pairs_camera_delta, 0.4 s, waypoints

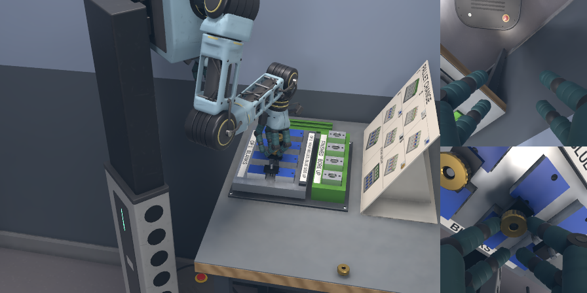R 141 10 1573, -9 87 49, 53 46 -72, 22, tips 18 -19 131, 19 19 131, -19 10 128, -19 -11 129. L -36 -195 1794, 3 84 55, -58 -43 69, 52, tips 19 34 131, 19 -34 131, -19 -34 131, -19 34 131. Base. Camera 922, -3 -84 -55

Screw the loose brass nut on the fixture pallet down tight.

R: position x=-3 y=-7 z=+11 rotation rx=+1.1 ry=+36.3 rz=+24.1 grip=-15 thumb thumb_x=+0 thumb_y=+6 thumb_z=-2 index index_x=+0 index_y=-9 index_z=-3 middle middle_x=+0 middle_y=+0 middle_z=+1 ring ring_x=+0 ring_y=+0 ring_z=+0 | L: position x=+0 y=+0 z=+0 grip=-1 index index_x=+0 index_y=+0 index_z=+0 middle middle_x=+0 middle_y=+0 middle_z=+0 ring ring_x=+0 ring_y=+0 ring_z=+0 | base forward=+0 left=+0 turn_left=+0.0
